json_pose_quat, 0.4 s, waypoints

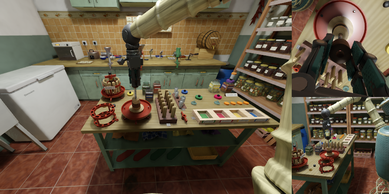R 669 -33 253, 0 0 -100, 97 23 0, 35. Base. Head -9 33. Camera 138 -14 488, 83 -13 -54, -16 -99 0
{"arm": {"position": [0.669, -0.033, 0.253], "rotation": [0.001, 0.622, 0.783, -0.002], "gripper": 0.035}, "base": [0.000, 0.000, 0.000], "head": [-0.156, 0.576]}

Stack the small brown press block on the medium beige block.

{"arm": {"position": [0.669, -0.032, 0.217], "rotation": [-0.002, 0.622, 0.783, 0.002], "gripper": 0.024}}
